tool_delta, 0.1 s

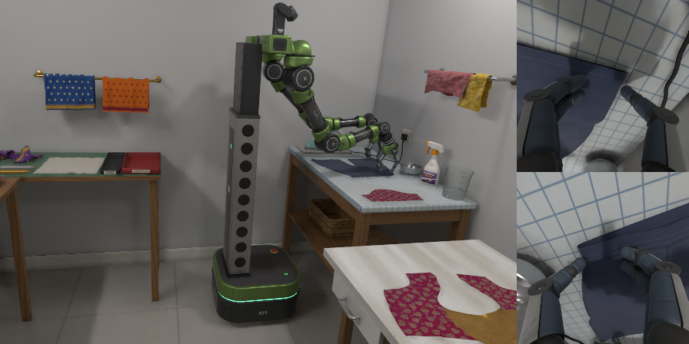R 756 594 2124, -1 100 0, -100 -1 -5, 50, tips 0 -34 146, 12 33 147, -12 33 147. L 760 595 2410, -1 100 0, 90 1 44, 50, tips 0 34 146, 12 -33 146, -12 -33 146. Base. Camera 1478, 2 30 96, 100 -6 0

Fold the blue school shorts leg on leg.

R499499512500500493501t500500500i500500500m500500500 L505499512500500501501t500500499i500500500m500500500 B500500500
